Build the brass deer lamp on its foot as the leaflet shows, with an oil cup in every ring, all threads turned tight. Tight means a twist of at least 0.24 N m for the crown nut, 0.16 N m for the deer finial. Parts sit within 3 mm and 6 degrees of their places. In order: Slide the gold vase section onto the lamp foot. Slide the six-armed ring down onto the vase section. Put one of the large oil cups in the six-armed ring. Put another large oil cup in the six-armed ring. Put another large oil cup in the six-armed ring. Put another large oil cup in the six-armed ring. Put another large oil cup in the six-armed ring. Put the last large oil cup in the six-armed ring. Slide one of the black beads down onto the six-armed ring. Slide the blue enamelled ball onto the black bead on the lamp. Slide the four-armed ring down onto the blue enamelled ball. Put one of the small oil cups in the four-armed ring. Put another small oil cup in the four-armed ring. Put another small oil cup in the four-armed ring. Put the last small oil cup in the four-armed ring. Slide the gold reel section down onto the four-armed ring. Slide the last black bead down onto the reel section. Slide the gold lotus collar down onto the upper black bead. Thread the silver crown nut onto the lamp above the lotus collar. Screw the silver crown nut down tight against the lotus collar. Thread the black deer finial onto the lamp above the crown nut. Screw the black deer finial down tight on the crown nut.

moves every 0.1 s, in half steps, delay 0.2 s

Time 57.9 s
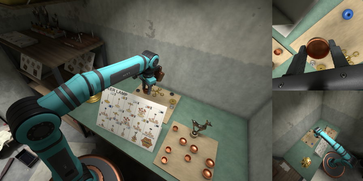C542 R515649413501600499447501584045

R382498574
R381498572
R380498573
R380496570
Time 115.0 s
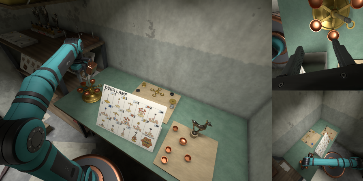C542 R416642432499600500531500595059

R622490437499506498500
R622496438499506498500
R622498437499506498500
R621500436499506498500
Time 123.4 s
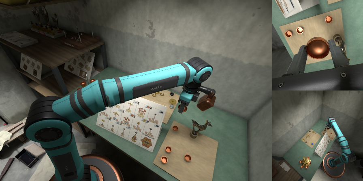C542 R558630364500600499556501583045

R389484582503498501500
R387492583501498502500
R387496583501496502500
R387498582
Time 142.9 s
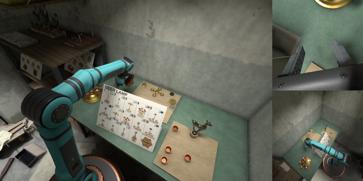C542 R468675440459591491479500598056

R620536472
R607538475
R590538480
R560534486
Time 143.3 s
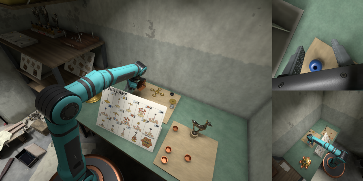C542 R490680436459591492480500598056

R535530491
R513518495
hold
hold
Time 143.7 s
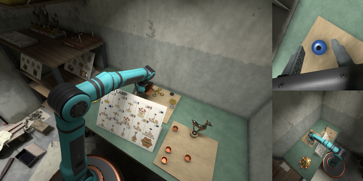C542 R500687433459591492480500598056

R498498500500502498500
hold
hold
R498508500
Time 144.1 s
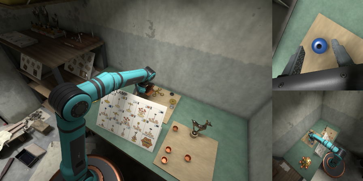C542 R501687433460591492480500598056

R498522500
R498538500
R498546500
R498546498
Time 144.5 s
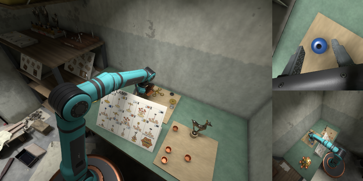C542 R501690433460591492480500598056

R496538497
R498524498
R498512500
R498504500
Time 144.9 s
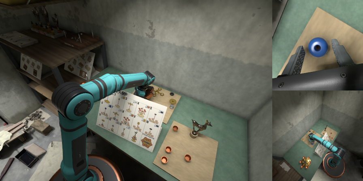C542 R501697433460591492480500598056

hold
hold
R498498498500500500472
hold
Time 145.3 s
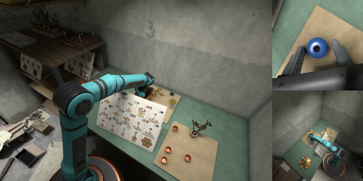C542 R501699433460591492480500598056

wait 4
R498492500
R496482499
R490464500
R479444502
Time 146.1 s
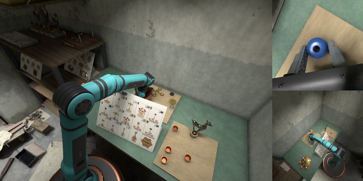C542 R501699433460591492480500598041

R458420508
R436404512500498500500
R415398516
R405402517
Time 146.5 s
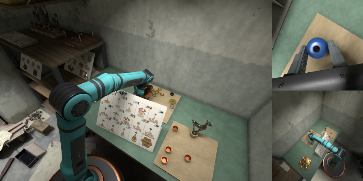C542 R496689434460591492480500598041

R397410521
R393414522
R387420521
R385422521
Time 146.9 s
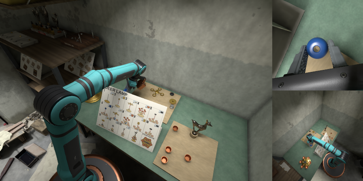C542 R482675437461592491479500598041

R385426523
R382428524500498502500
R381432524
R378434523
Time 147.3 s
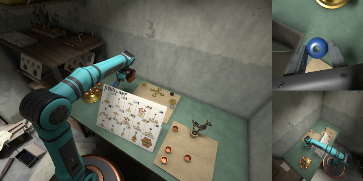C542 R460660442461592491479500598041

R378438522
R378440524
R378444524
R378450524
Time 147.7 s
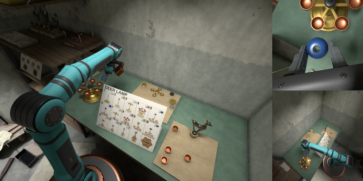C542 R439649446461592491478501598041

R387460522
R399472521
R427490515
R453502508
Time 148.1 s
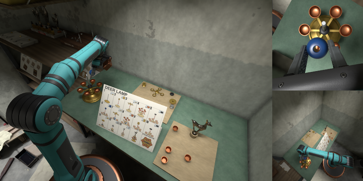C542 R419642450461592491478501598041

R479506503
R492502500
hold
hold
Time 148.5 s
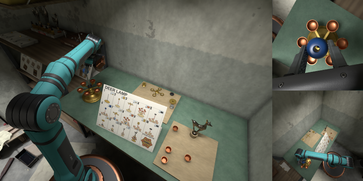C542 R411642452460591491478501598041

hold
R502500498
R502504498
R502508498
R502510498
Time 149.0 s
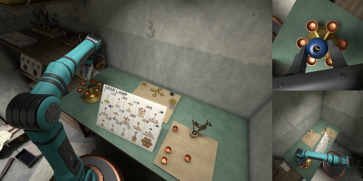C542 R411643452460591491479500598041

R500510498
hold
hold
hold
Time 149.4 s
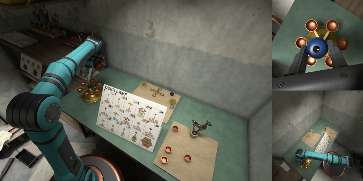C542 R411645452460591491479500598041

R500512498
R500530498
R500560498500498500500
R500580498
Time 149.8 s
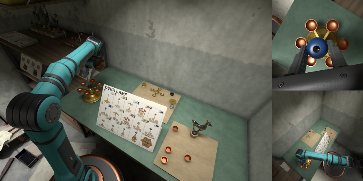C542 R411647452460591491479501598041

R501590496
R502586498
R502570498
R502554499
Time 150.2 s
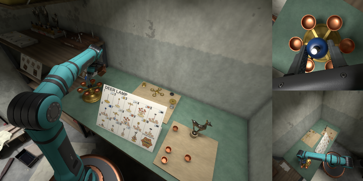C542 R411662452460591490478501597041

R500540498
R500528498
R500516498
R500506498
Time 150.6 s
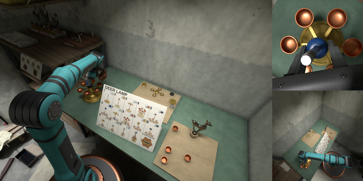C542 R411671452460591490478501597041

hold
hold
hold
R500498498500500500510
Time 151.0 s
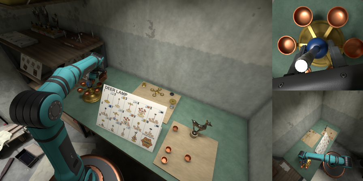C542 R411673452460591490478500597041

hold
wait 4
R506496499
R516494500
R536488504502504500500
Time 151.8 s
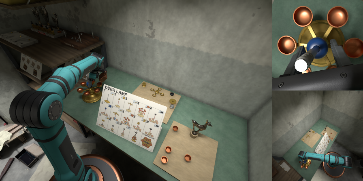C542 R411673452460591490478501597051

R558484507502508500500
R588484511500518500500
R613486515500528500500
R629490515500538500500
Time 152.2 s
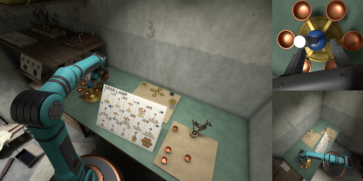C542 R416671453460591492480500598051

R635494516500542500497
R635500514500546500500
R632504515500546498500
R629506512500548498500
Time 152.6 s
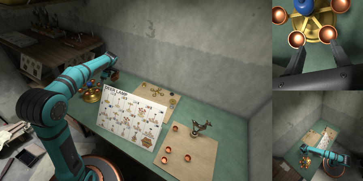C542 R437669456459591500499500600051

R625506512500548498500
R623508511500548500500
R620510512500548500500
R617512511502548499500
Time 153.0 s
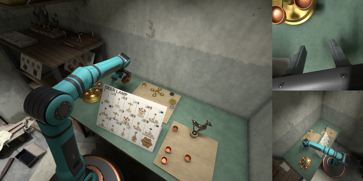C542 R462671459460591512531501595048

R617512511501548497500
R617512510501548497500
R618514510500548500500
R617516510500548500500
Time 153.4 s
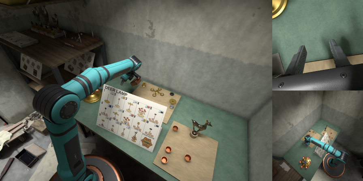C542 R481673460464591522554500584048

R618516509502548499500
R622518509501548499500
R625520508501548498500
R630522507501548498500
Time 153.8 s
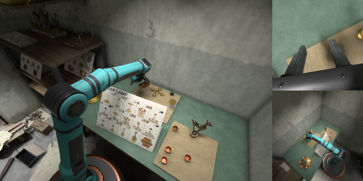C542 R504676463473591532578501563048

R633526507499548497500
R635528508501546498500
R633532508500544500500
R621534507500538500500
